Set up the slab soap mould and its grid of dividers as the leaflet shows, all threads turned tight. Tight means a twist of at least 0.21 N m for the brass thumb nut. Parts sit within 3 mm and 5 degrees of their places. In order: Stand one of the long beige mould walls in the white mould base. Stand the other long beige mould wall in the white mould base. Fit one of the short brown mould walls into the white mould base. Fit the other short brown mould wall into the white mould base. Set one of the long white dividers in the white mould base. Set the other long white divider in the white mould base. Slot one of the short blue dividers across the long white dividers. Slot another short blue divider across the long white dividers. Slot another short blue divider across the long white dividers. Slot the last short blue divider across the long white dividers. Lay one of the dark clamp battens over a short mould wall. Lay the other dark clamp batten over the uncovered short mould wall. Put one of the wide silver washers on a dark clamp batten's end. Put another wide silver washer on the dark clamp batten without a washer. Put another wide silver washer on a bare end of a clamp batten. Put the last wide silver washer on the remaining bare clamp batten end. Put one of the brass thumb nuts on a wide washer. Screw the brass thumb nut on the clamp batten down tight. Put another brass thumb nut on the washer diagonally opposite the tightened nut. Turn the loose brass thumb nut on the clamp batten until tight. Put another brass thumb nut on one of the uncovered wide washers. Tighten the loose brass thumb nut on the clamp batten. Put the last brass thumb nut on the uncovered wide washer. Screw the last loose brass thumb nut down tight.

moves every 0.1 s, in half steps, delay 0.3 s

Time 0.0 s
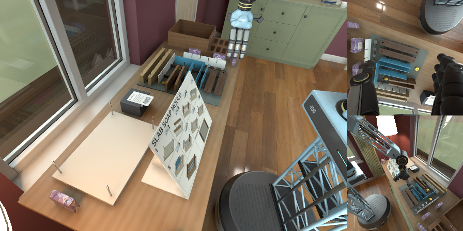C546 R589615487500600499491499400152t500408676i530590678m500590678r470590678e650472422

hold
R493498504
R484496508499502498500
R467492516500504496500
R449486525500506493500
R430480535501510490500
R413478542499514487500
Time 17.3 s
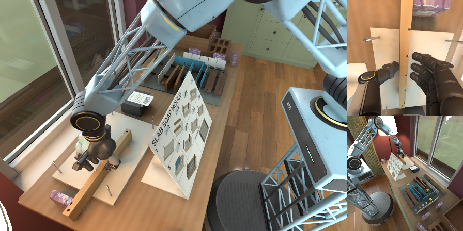C546 R450663342489599504408489537029t500473676i530525678m500525678r470525678e537510346

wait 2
Rt500503500i500496500m500496500r500496500
Rt500505500i500494500m500495500r500495500
Rt500500501i500494500m500495500r500495500
Rt500499500i500494500m500495500r500495500
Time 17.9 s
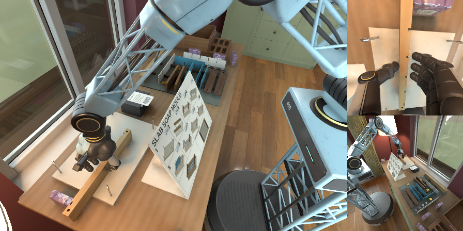C546 R450663342489599504408489537029t500473676i530525678m500525678r470525678e537510346

Rt500503499i500499499m500499499r500499499
Rt500513496i500496498m500495498r500495498
Rt500523491i500491496m500491496r500491496
Rt500527488i500486495m500487495r500487495
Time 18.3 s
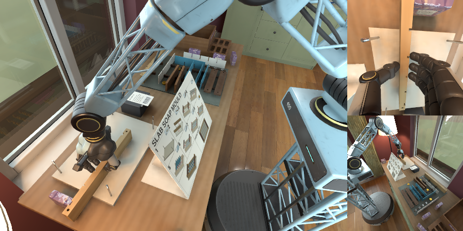C546 R450663342489599504408489537022t500474676i530518678m500519678r470519678e537510346

R500492500i500486494
R502480499i500485495m500485495r500486495
R502462499t500525489
R500440500m500486495r500486495
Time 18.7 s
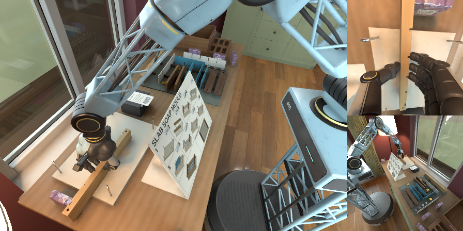C546 R450663342489599504408489537016t500478675i530518677m500518677r470518677e537510346

R500420500t500526488
R502404499
R507412493
R512438482
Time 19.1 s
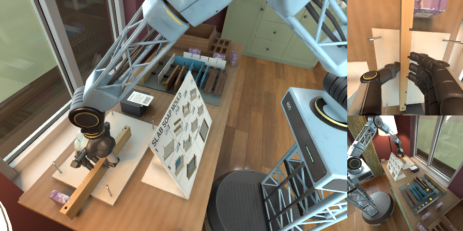C546 R450656341489599504408489537016t500478675i530517678m500518677r470518677e540506346

R514470478
R510488483
R507496493
hold
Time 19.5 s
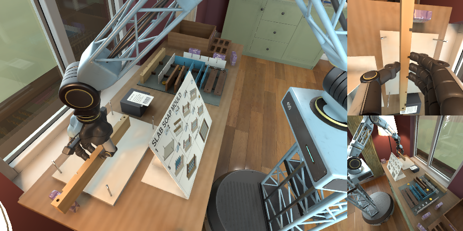C546 R451639339489599504408488537016t500478675i530517678m500518677r470518677e548496345

hold
hold
R507498507
R516498513
R530498526
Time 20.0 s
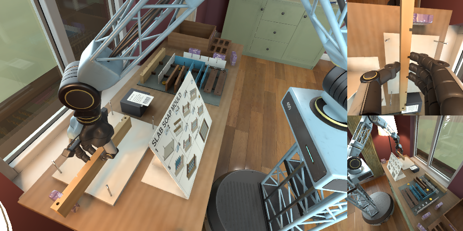C546 R452638337489599504408489537016t500478675i530517678m500518677r470518677e549495345

R543498536
R557498548499500503500
R568500558
R570500561501502502500
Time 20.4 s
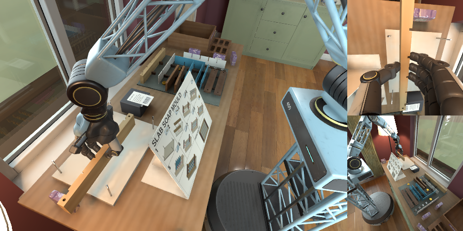C546 R458639342489599504408489537016t500478675i530517678m500518677r470518677e551492347

R565502557501502502500
R550504541
R533504528
R517504515
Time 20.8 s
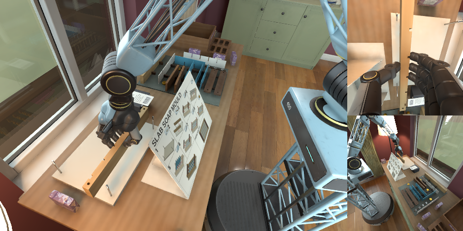C546 R472639354487599504408486538016t500478675i530517678m500518677r470518677e559484353

R507504507
R502502503
R501500502
hold
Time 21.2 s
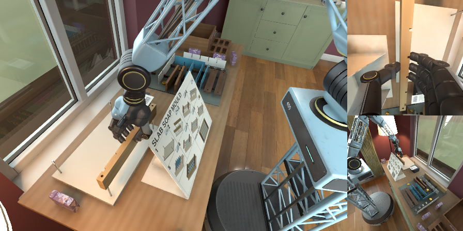C546 R476640358487599504408486538016t500478675i530517678m500518677r470518677e560483355

hold
R500498500501500502500
R502500499
R502502499
R502506499
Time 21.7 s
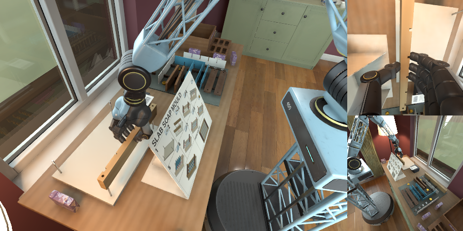C546 R476641359487599504409486538016t500478675i530517678m500518677r470518677e560483355

R500510500
R500510500
R500510500
R500510500
